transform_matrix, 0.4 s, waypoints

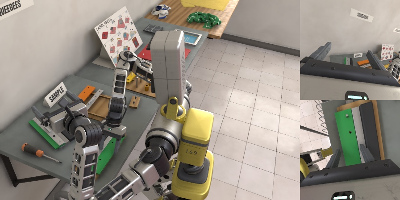R 287 99 893, 4 40 -91, 99 -10 0, 60. L 398 259 1257, 86 -50 -7, -50 -87 2, 110. Base. Camera -77 853 1861, 19 -75 -63, -96 -29 5
right matrix: 0.094 0.995 0.041 0.287 0.910 -0.102 0.402 0.099 0.404 0.000 -0.915 0.893; gripper: 0.060
left matrix: 0.070 -0.498 0.864 0.398 -0.016 -0.867 -0.498 0.259 0.997 0.021 -0.069 1.257; gripper: 0.110
base: 0.000 0.000 0.000

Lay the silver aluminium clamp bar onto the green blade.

right matrix: 0.096 0.995 0.040 0.318 0.906 -0.104 0.410 0.060 0.412 -0.003 -0.911 0.936; gripper: 0.057
left matrix: 0.070 -0.498 0.864 0.398 -0.016 -0.867 -0.498 0.259 0.997 0.021 -0.069 1.258
